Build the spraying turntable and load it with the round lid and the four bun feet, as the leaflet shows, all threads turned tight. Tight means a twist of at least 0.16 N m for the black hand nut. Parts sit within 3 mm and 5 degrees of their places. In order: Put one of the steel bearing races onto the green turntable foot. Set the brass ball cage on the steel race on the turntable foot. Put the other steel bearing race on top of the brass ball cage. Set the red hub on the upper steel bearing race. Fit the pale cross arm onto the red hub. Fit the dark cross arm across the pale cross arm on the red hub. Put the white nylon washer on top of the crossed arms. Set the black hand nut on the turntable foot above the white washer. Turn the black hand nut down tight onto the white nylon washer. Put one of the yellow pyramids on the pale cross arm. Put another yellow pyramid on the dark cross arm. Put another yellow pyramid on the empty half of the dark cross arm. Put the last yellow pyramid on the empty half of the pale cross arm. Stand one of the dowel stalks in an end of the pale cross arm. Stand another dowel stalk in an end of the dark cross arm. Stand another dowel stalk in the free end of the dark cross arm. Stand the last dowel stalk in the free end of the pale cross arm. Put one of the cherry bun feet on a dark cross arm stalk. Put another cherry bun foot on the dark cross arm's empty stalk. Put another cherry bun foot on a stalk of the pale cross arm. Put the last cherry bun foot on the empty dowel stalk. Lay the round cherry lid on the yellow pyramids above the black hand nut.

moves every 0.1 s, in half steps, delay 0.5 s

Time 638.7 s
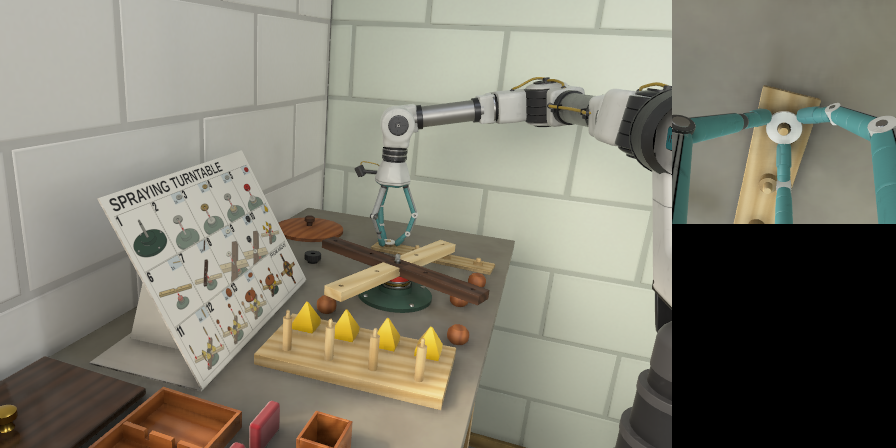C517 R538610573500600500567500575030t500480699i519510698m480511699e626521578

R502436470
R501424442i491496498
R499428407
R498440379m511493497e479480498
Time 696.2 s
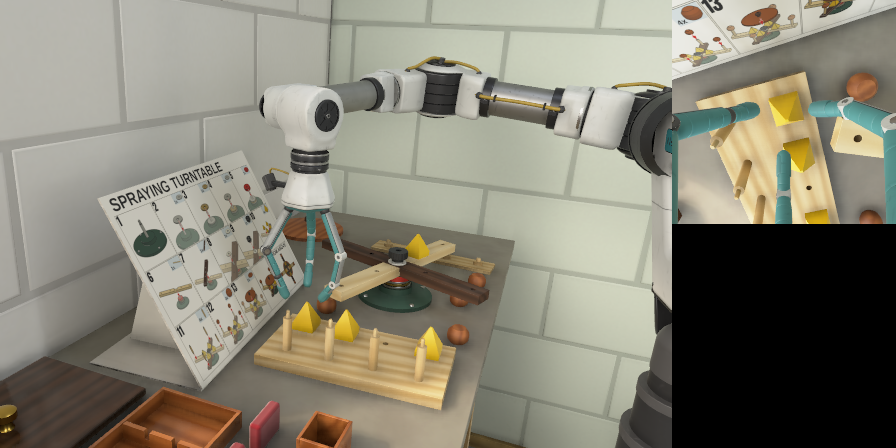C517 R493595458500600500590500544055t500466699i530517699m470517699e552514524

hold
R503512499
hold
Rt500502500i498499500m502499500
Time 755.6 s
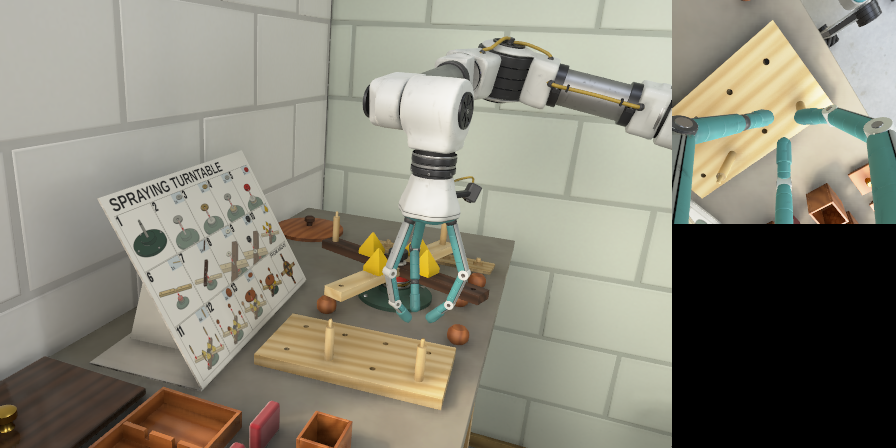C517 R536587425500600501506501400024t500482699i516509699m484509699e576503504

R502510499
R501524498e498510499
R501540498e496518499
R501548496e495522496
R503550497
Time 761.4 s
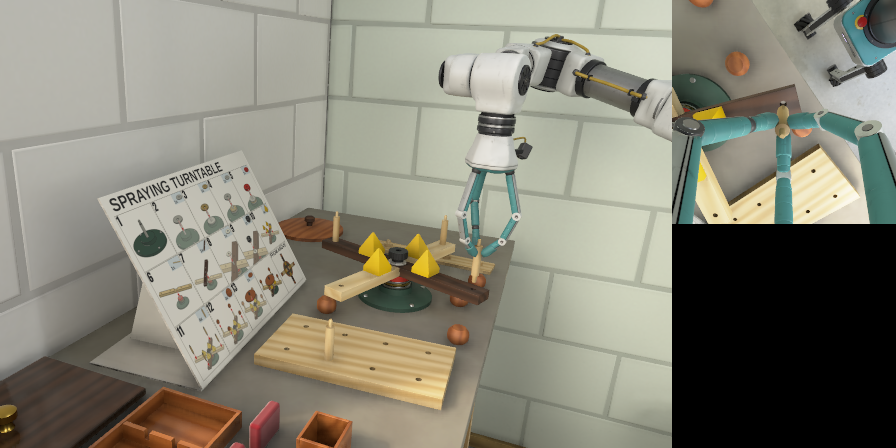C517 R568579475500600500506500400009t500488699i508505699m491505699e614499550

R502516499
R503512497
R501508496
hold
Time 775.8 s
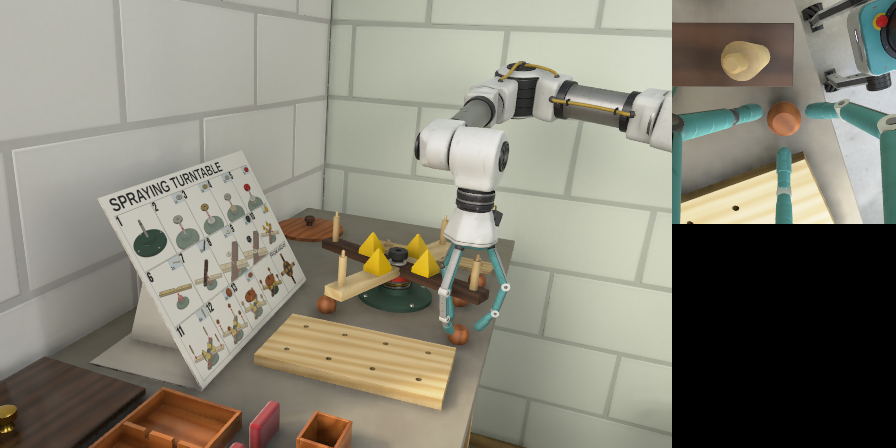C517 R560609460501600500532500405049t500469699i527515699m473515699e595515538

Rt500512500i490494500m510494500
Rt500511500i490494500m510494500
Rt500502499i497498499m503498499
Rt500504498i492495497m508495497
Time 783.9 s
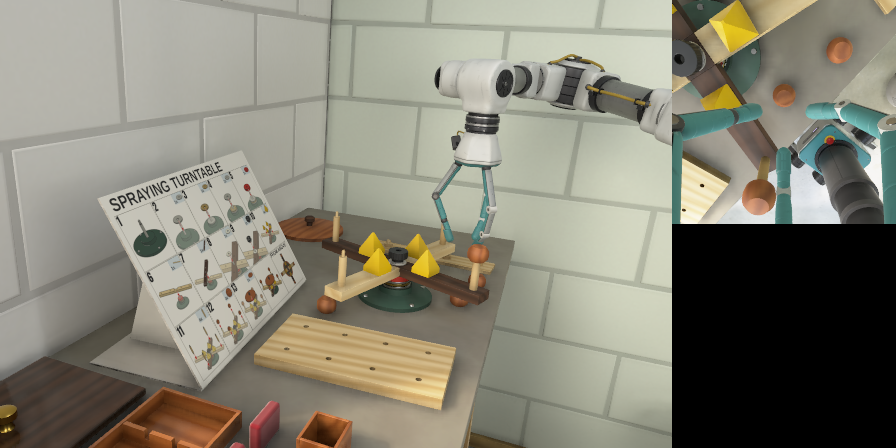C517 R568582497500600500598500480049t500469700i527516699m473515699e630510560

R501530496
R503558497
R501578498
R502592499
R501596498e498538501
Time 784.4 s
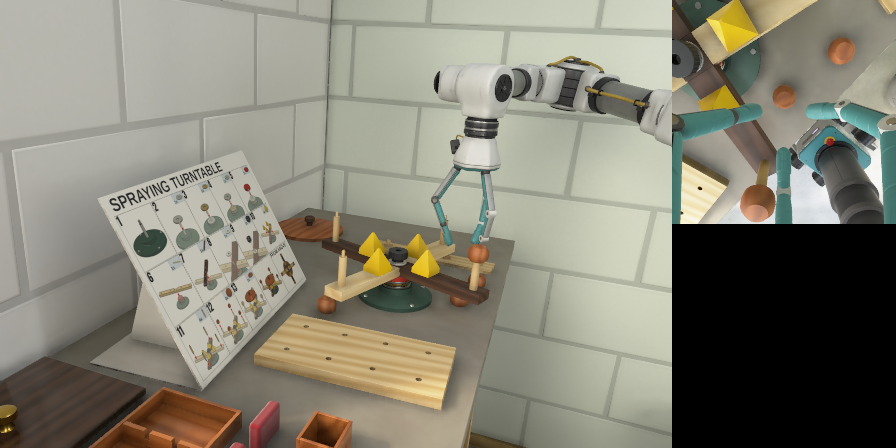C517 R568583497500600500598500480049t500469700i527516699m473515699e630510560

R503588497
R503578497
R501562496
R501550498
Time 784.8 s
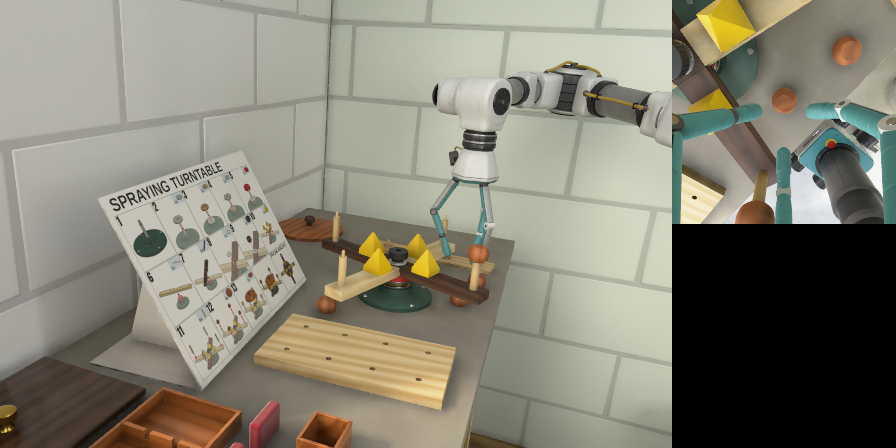C517 R568592497500600500598500480049t500469700i527516699m473515699e630515560

R501532498
hold
hold
Rt500503500i498499500m502499500
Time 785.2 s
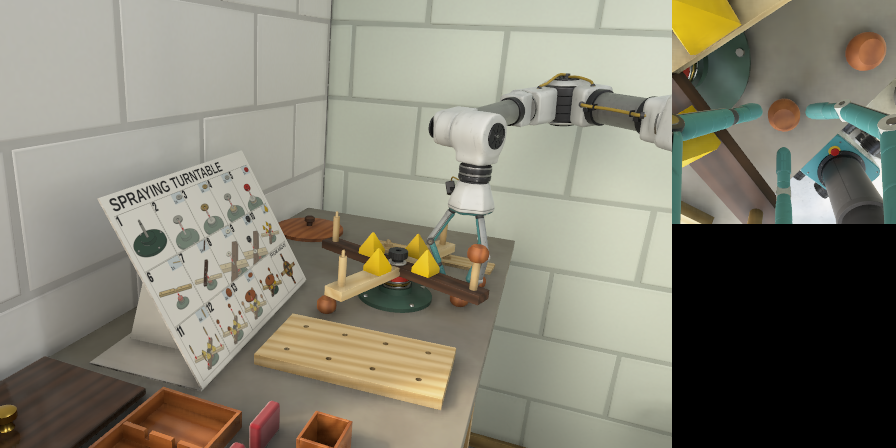C517 R568605497500600500598500480049t500469700i527516699m473515699e629519560

Rt500509500i493496500m507497500
Rt500512500i490494500m510495500
Rt500511500i490494500m510495500
Rt500501500i501500500m499500500
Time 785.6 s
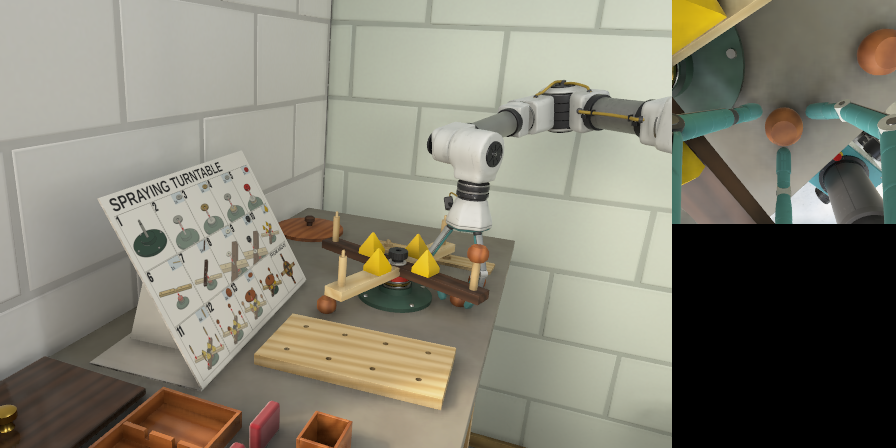C517 R568612497500600500598500480049t500469700i527516699m473515699e628522560

Rt500504498i495497498m504497498
Rt500509497i490494496m509494497
Rt500512496i485491495m514491495
hold
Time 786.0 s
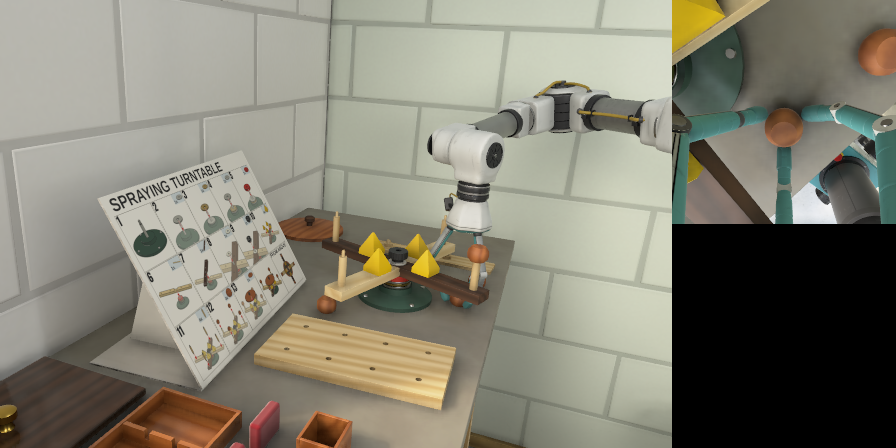C517 R568612497500600500598500480035t500477700i521512699m479512699e628522560

Ri487491496
Rt500510497m513492496
hold
hold
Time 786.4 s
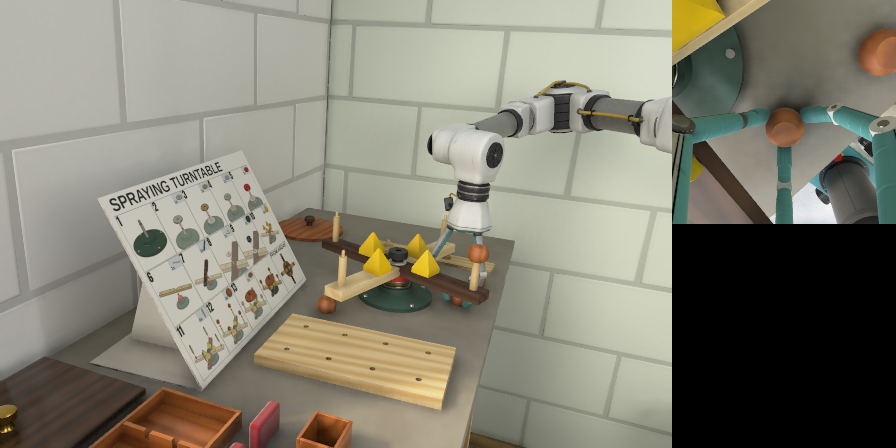C517 R568612497500600500598500480032t500479699i519512699m480512699e628522560

R501478496
R501456496
R501422498
R498398499
R483382508e506452500
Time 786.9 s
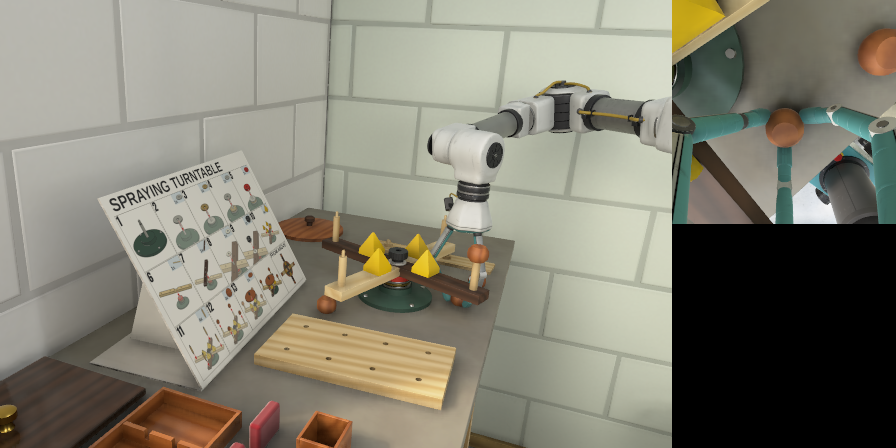C517 R568612497500600500598500480031t500479699i519512699m481512699e628522560

R464378517e497450495
R437390532e484456489
R415406543e473460484
R398424552e460470478
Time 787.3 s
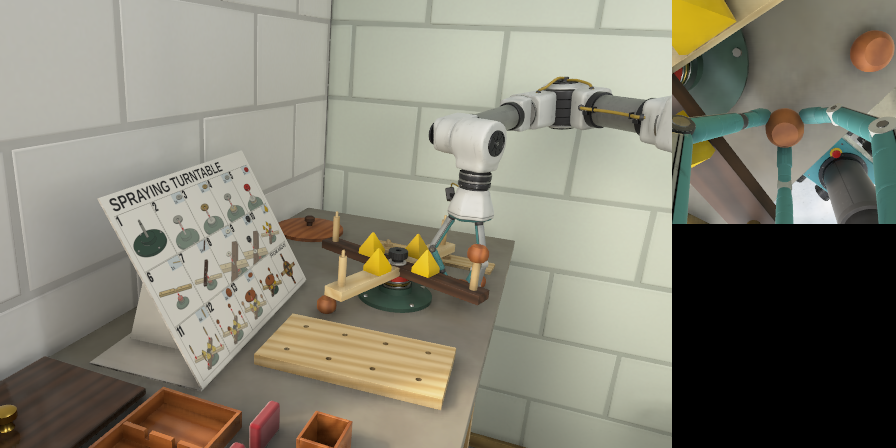C517 R568605497500600500598500480031t500479699i519512699m481512699e629520560

R390438558
R386446559
R383450561
R383452561
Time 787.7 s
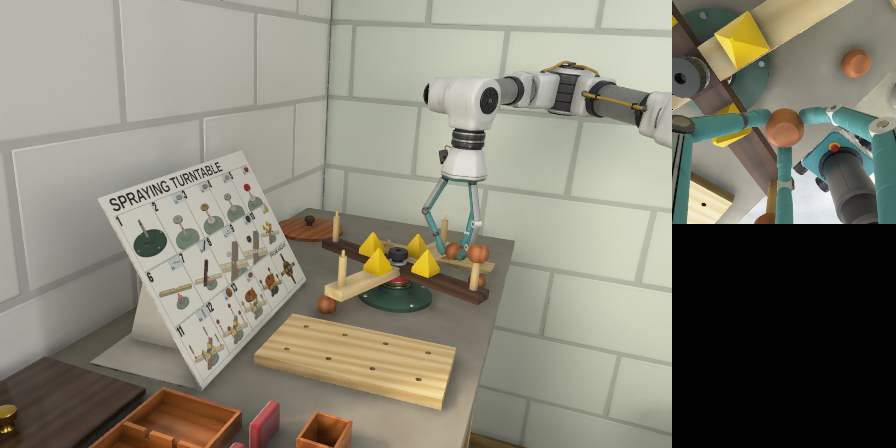C517 R559585502500600500598500480031t500479699i519512699m481512699e627511559

R381452560
R383452561
R383452561
R388454558
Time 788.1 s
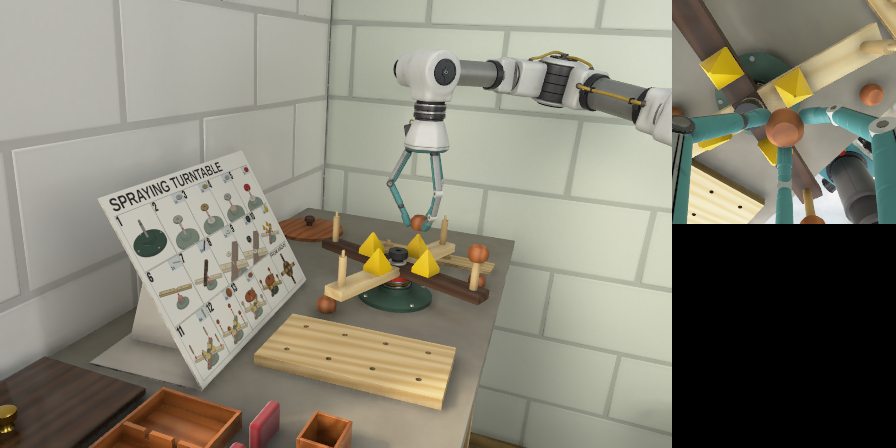C517 R541576511501600499598499480031t500479699i519512699m481512699e619507554

R397458554
R415464543i488490495
R437472532
R462482518
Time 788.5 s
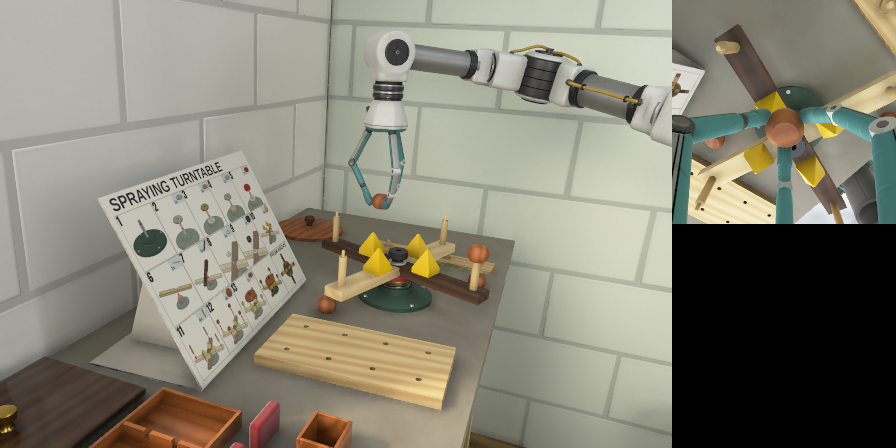C517 R525570520501600499598499480031t500479699i519512699m481512699e610506549

hold
hold
hold
hold
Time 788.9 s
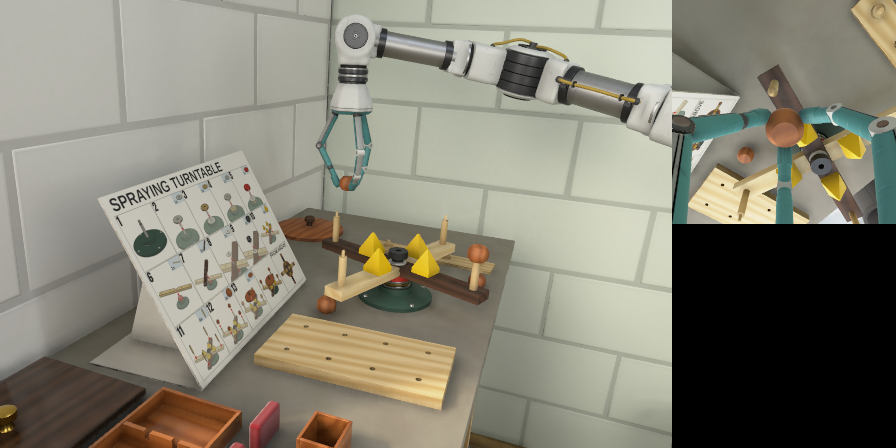C517 R507563529501600499598499480031t500479699i519511699m481512699e595503536

hold
R503518497
R503540497
R503566497
R501574496
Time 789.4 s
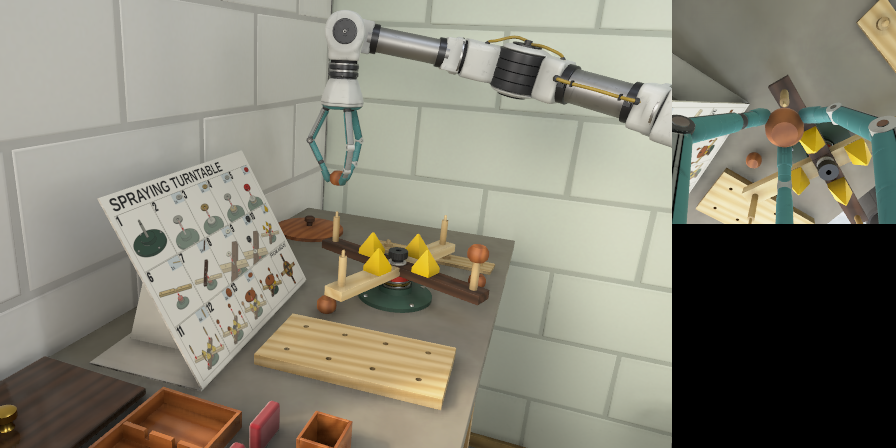C517 R505562531500600499598500480031t500479699i519511699m481512699e594503533

R503568497
R503552497
R503538497
R503528497
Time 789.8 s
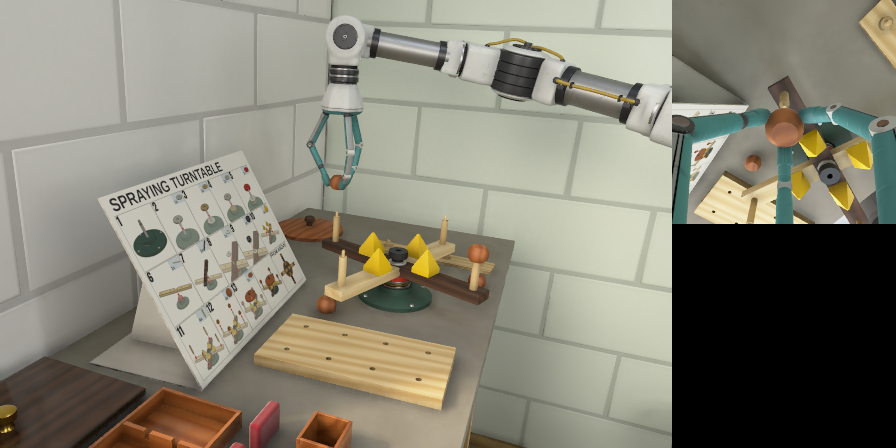C517 R505567531500600500598500480031t500479699i519511699m481512699e594505535

R501518496
hold
R501502496
hold
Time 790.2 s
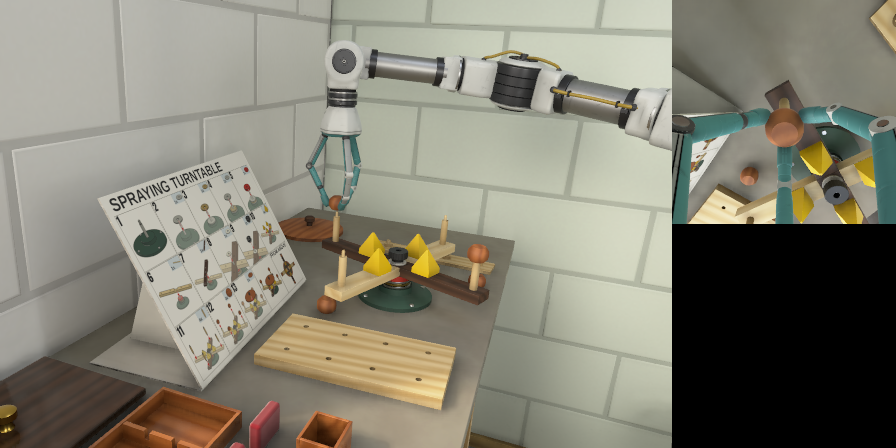C517 R505577531500600500598500480031t500479699i519511699m481512699e594510536

hold
Ri487492496m512491496
hold
hold
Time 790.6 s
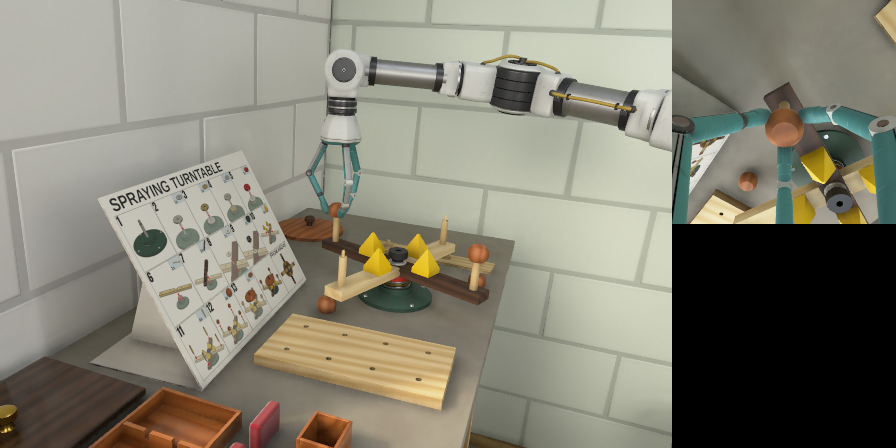C517 R505580531500600500598500480031t500479699i519511699m481512699e594511536

R503496497
hold
hold
hold
Rt500505499i494495498m506496498
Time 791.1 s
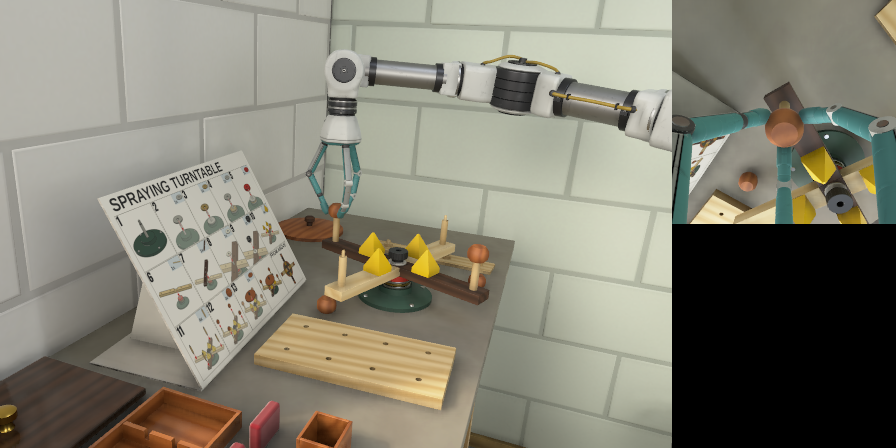C517 R505580531500600500598500480031t500479699i519512699m481511699e595511536

Rt500501500i500500501m500500501
Rt500499500i501501500m499500500
Rt500498500i501501500m499501500
Ri502501499m499501499
Rt500497500m498501500
Rt500494500i505502500m495503500
Rm496502500
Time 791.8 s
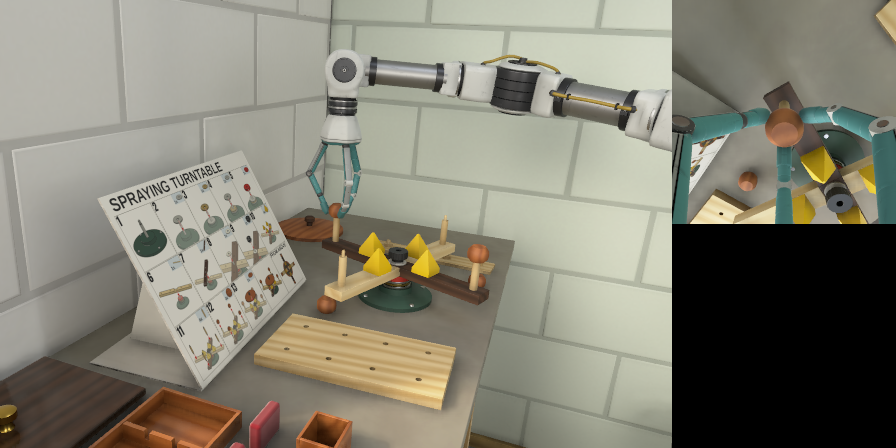C517 R505580531500600500598500480034t500478699i520513700m479512700e595511537

hold
Rt500499500m499500500
hold
hold
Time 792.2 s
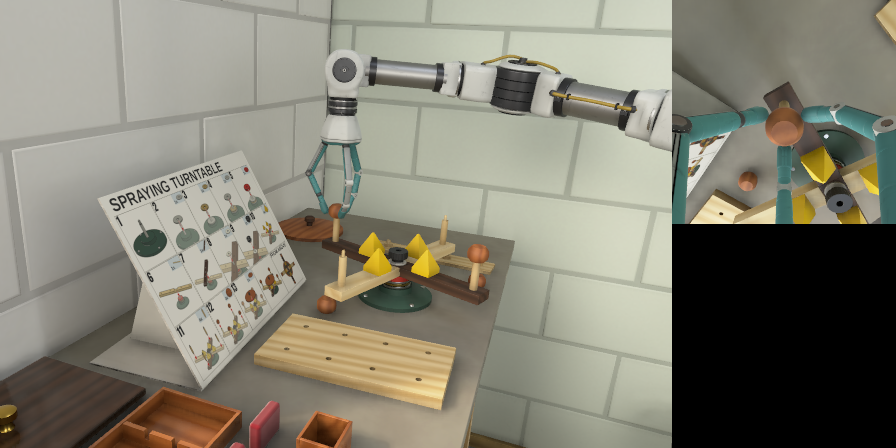C517 R505580531500600500598500480040t500474699i523514699m477514699e595511537

R501476496
R507454498t500499500i501500500m499501500
R529434494
R559430490500498500500
R596446485500496500500e578470563
R626470481
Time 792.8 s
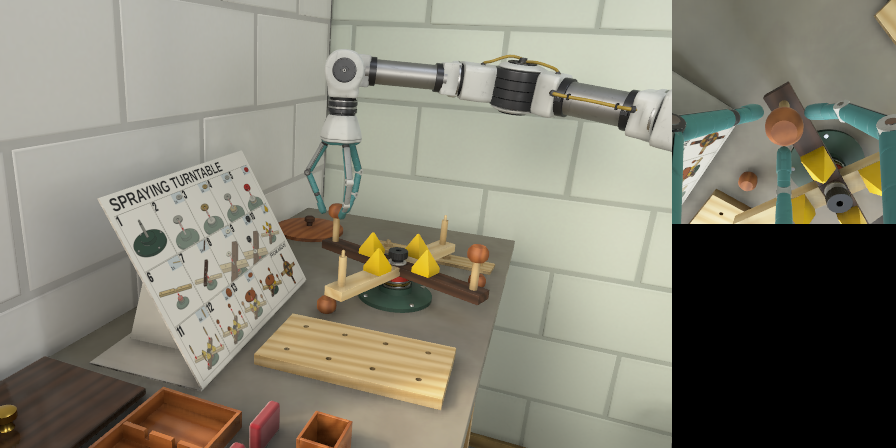C517 R505580531500600500598500480046t500470699i525515699m474515699e595511537

R643494478499496498500
R650510478499496498500
R650516476499494498500
R650520476
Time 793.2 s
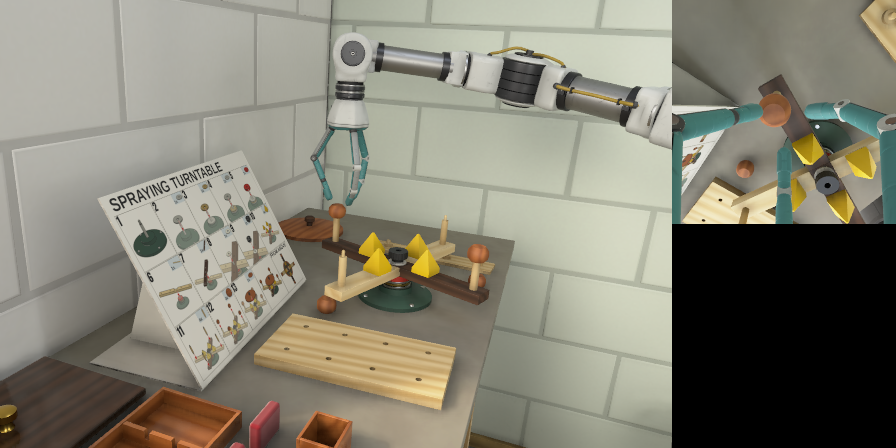C517 R512570530499600500598500481048t500469699i526515699m474515699e601506542

R650520476499494498500
R650522476e618516546
R650524478501496498500
R648530477501496498500
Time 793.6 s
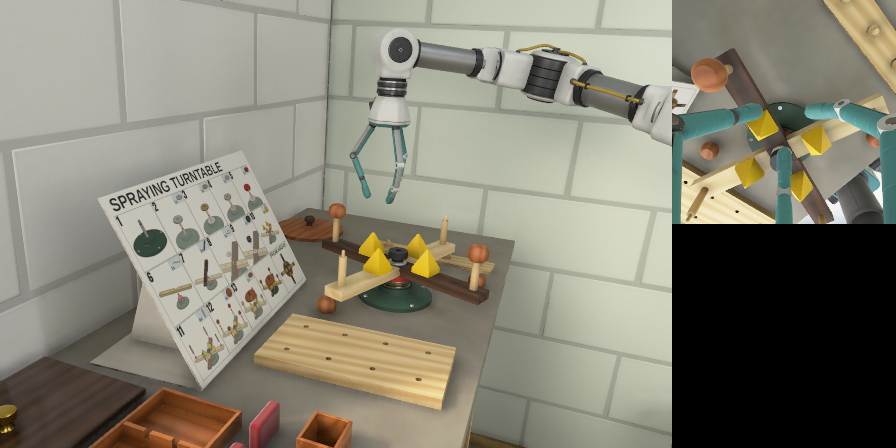C517 R534570527499600500599501484048t500469699i526515699m474515699e619506554

R639546477501494498500
R626566479
R594590483
R559604490499498498500
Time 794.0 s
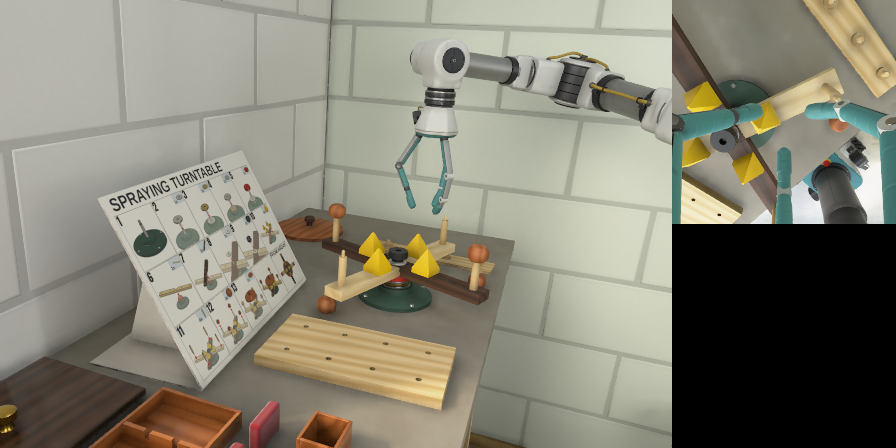C517 R558574524499600500599501486048t500469699i526515699m474516699e638508562

R529598492
R512580495
R505548497
R503524497
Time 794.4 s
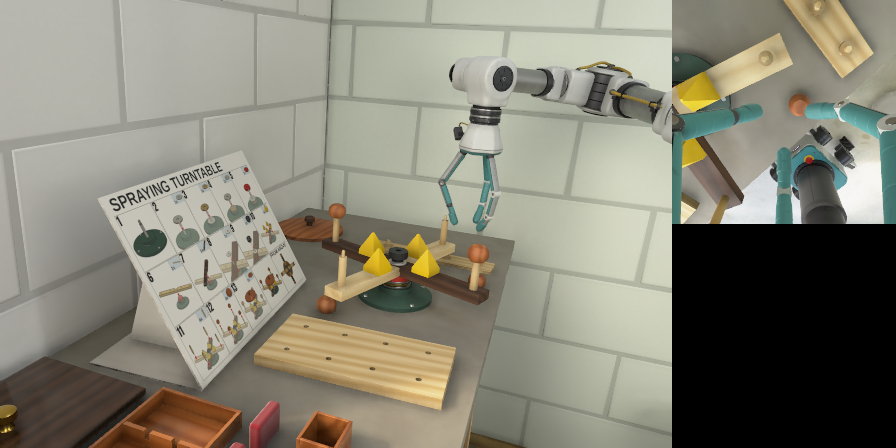C517 R578583521499600501599501488048t500469699i526515699m474516699e655514566

hold
hold
hold
hold
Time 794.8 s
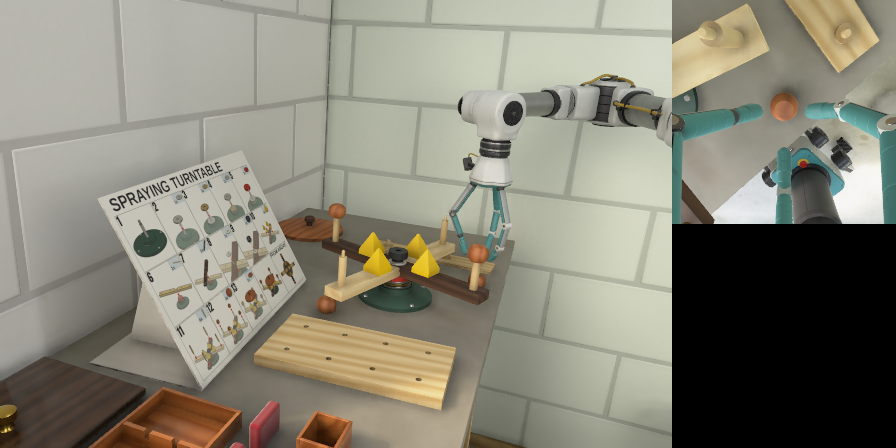C517 R582597520500600500599500489048t500469699i526515699m474516699e657519566

R501512498
R501530498e504504501
R501548498
R501558498
R502556499
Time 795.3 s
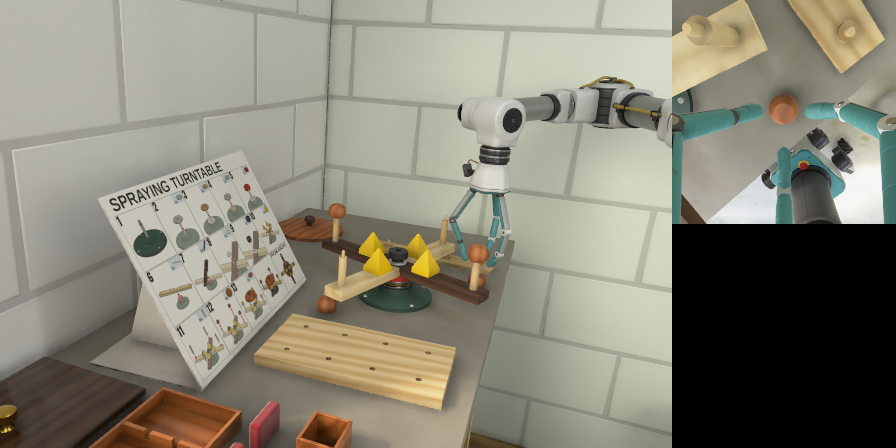C517 R582599520500600500599500489048t500469699i526515699m474516699e657519566

R501550498
R501532498
hold
hold
